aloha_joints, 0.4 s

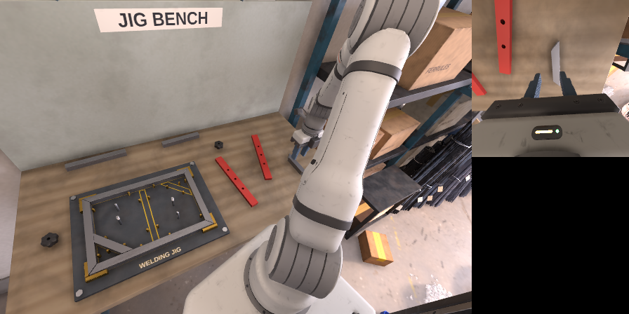R joints 59 33 114 1 33 -48, 308 -411 69, 0 1 -100, -19 -98 -1, 38. Torso joints 562. Base. Camera 57 222 671, 46 -51 -73, -65 -76 12
[1.030, 0.580, 1.995, 0.009, 0.571, -0.844, 0.34, 0.562, 0.000, 0.000, 0.000]

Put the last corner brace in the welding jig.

[1.046, 0.622, 1.965, -0.001, 0.553, -0.840, 0.34, 0.562, 0.000, 0.000, 0.000]
